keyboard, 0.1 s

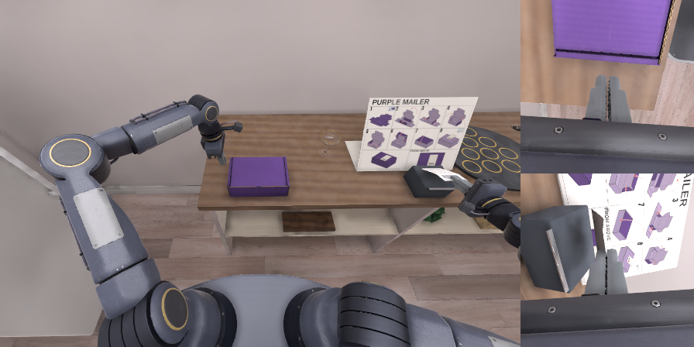R 652 558 407, 0 32 95, -1 -95 32, 0. L -140 574 507, 10 99 0, 1 0 -100, 2. Base. Head 0 52. Camera 1511, 0 79 61, 100 0 0

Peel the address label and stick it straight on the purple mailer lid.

R> a23 w2 x1 L> z4
